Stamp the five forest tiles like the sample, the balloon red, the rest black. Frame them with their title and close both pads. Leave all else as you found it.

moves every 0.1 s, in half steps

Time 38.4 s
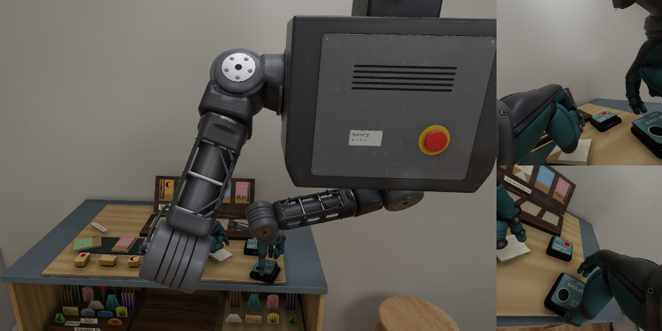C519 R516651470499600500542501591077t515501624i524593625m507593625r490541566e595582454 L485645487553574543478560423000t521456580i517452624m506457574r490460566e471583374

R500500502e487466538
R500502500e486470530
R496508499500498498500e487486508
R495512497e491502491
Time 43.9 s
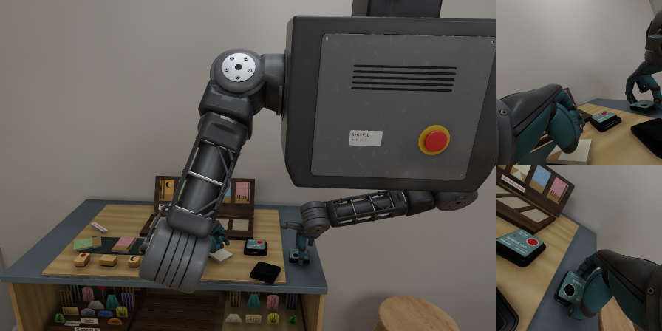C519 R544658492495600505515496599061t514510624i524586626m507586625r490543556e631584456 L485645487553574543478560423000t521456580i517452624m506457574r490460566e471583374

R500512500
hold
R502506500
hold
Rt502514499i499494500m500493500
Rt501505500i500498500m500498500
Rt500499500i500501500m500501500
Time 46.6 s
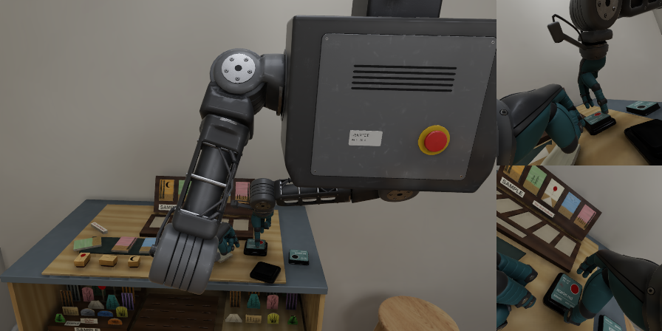C519 R510648502500600499511501599075t515502624i524591626m507592625r490541566e596579459 L493648490551573545478561424000t521456580i517452624m506457574r490460566e474585375

hold
hold
Re499494506
Re498486516
Re497480523
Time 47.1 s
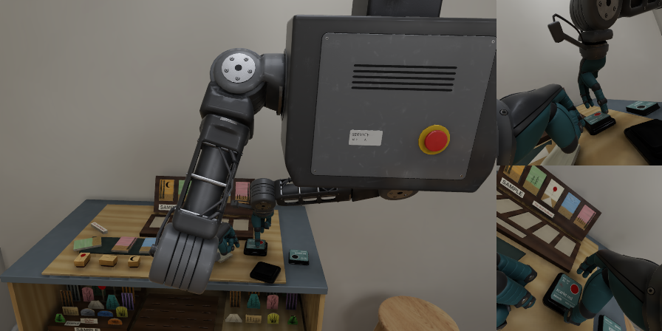C519 R511648502500600500511501599075t515502624i524591626m507592625r490541566e596578460 L493648490551573545478561424000t521456580i517452624m506457574r490460566e474585376

R498504502t500502500m500499500 L504502501
R494512503t500508500i500498500m500496500r500500499 L515506504
R492522503502500500500t500503500i499500500m500499500r500499500 L525512508
R492530503t500499500i500499500e485510480 L536520513e498510514
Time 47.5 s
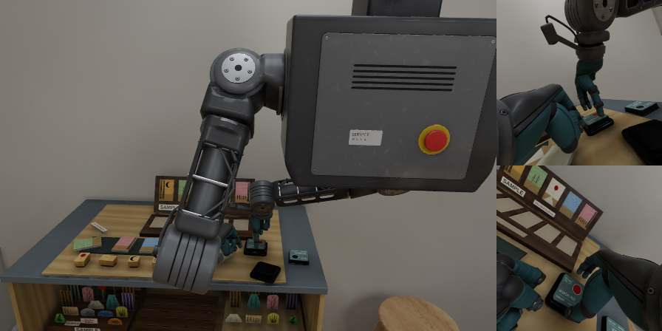C519 R510650502500600500511500599068t515507624i524590626m507589625r490540566e594576461 L496650491552573545478561424000t521456580i517452624m506457574r490460566e475586376

R494532503502498502500r500500501 L534524513e492508517
R496528501 L519522505500502500500
R500518500 L508516501
L502510500
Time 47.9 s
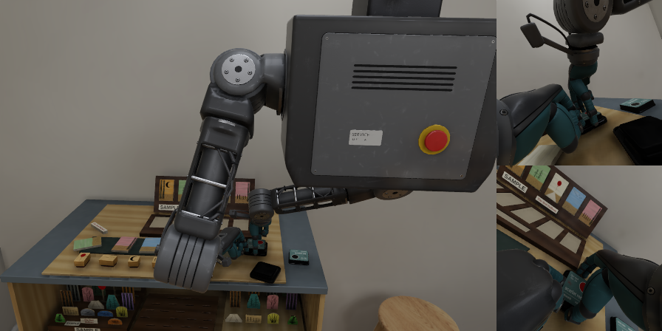C519 R509655503499600501510499599072t515504624i524590626m507590625r490540566e592578458 L501654492552573544478562424000t521456580i517452624m506457574r490460566e475587379

L500506500
hold
hold
hold
Ri500492500m500490500
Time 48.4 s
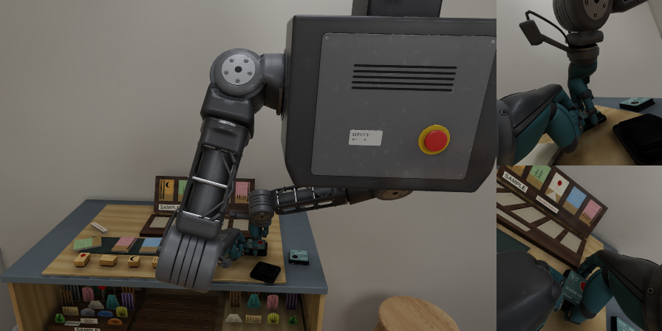C519 R509656503499600501510499599072t515503624i524590626m507590625r490540567e592578458 L501655492552573544478562424000t521456580i517452624m506457574r490460566e475588380

Ri500489500m500488500
Rt500501500i500489500
Rt500511500i499500500m500498499r500500499
R500502498t500513500r500500498
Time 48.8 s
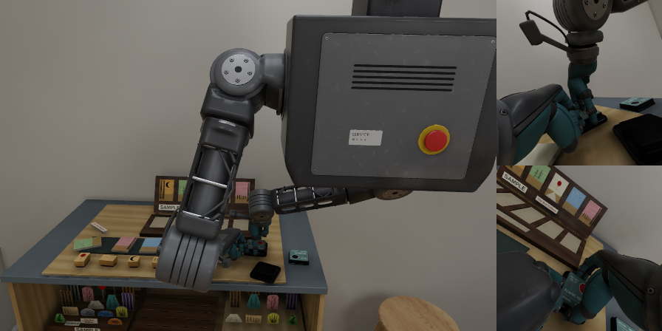C519 R509655503499600501510499599064t515505624i524583626m507584625r490540566e592578458 L501655493552573544478562424000t521456580i517452624m506457574r490460566e475588380

Rt500516500i499499500m499496499r500500497
Rt501513500i500495500m500492499 L500504502
Rt501513500i500493500m500490499r500500498 L501510506500498500500
Rt501514499 L503514508
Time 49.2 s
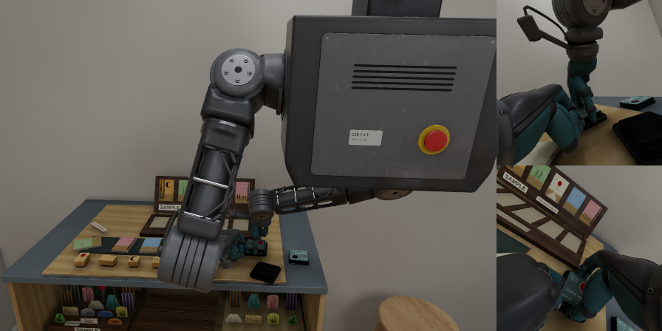C519 R509655503499600501510499599062t514507624i524583626m506585625r490540563e592578458 L501656493552573545478562424000t521456580i517452624m506457574r490460566e476588380

Rt501516499i500493499m500489498 L503518508e502508514
R500500500 L501518504e494506513
R500492500t502518499i499492499m499488498r500501499 L500518500500500500500i500499500e489502508
R500484500t502519499e507508495 L499516496e491500505
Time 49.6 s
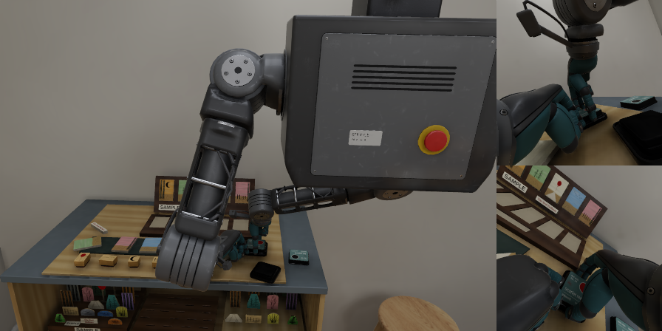C519 R509655503499600501510499599062t515507624i523583625m506585625r490541562e592578458 L501657494553572545479563425000t521456580i518454624m506457574r490460566e475589382

R500476498t501521498i499491499m499487497e509510493 Le497502505
R500472500e510506497 Li499498501
R500474502t500523497i500490499m500486497r500500499
R502484500t501522496i500488499m500488498 L502514502i499499501
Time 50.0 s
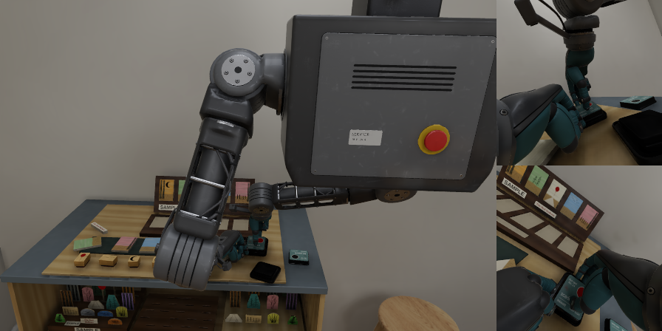C519 R509650503499600501510499599036t516525623i523577625m506575623r490541562e594579457 L501657493553572545479563425000t521456580i518454624m506457574r490460566e474588382

Rt499490502i501502501m501503502r500499504 Li499497501
R500498498m501506503r500499505 Li499496501
Ri501505500m501507502
Rt500494500i500502500
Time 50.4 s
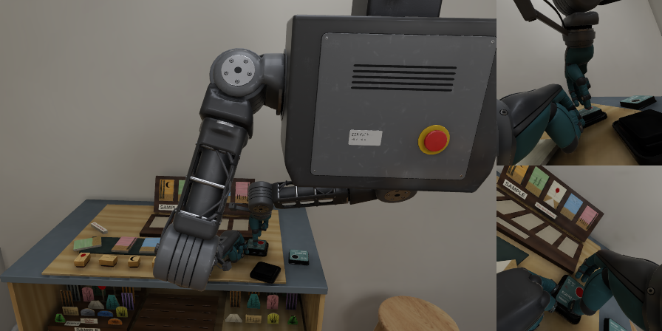C519 R509649503499600501510499599048t515516625i524579625m507580626r490540566e594579457 L501657493553572545479563425000t521456580i517451624m506457574r490460566e474588382

Ri500501500m500500499 Li499495501
Ri500499500 L502500500500500500500i499495502
Rm500499500 Li500499500
Li500502499
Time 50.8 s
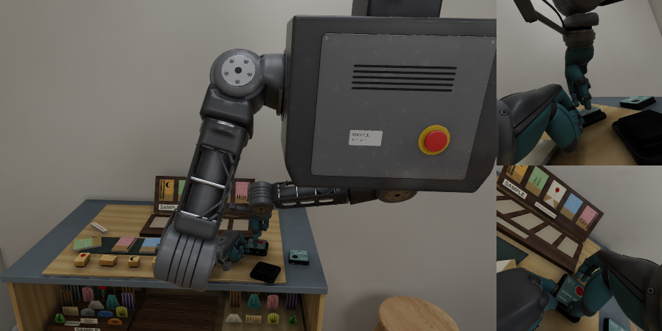C519 R509649503499600501510499599048t515516624i524578625m507579625r490540566e594579458 L501657493553572545479563425000t521456580i517449625m506457574r490460566e474588381

hold
Li500503499
Rt500488500i500512500m500511500 L500500500i501504499
R504504499500502500500t500487500m500512500 L500496500498504500500i501505498
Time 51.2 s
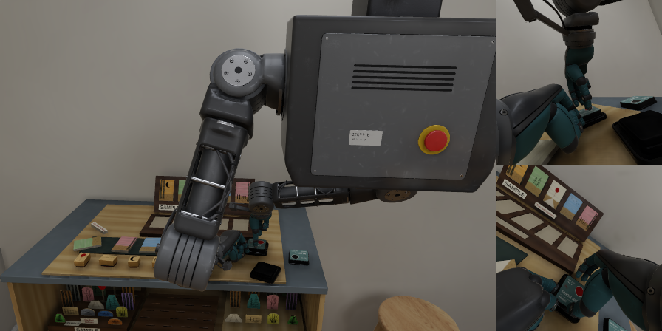C519 R509649503499600501510499599059t515510624i524584626m507584626r490540566e594579458 L501656494553572545479563425000t521456580i517451624m506457574r490460566e474588382

R506506499500504500500i500510500 L502492500498506502500i501506498
R510510499500508500500 L502490498498508502500i500501500
R510514497500508500500 L506492499498506500500i500500501
R508516499 L508496501i500498501
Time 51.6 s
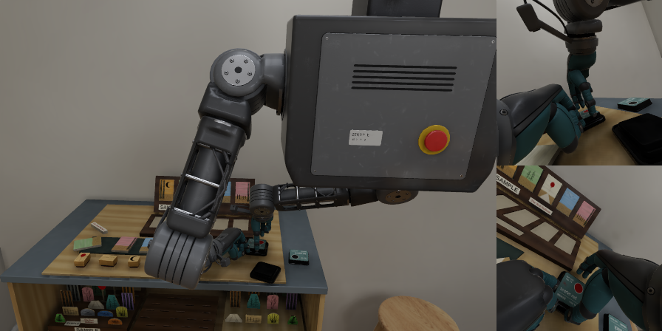C519 R511651503499600501514499599073t515503624i524590626m507591626r490540566e594580457 L502655493554573542475561425000t521456580i517453624m506457574r490460566e471587382

R504516499500502500500 L508498503
R502516500 L506500501i500499500
R500514500 L504500499i499498501
R500510500e495494505 L502500500i499498501
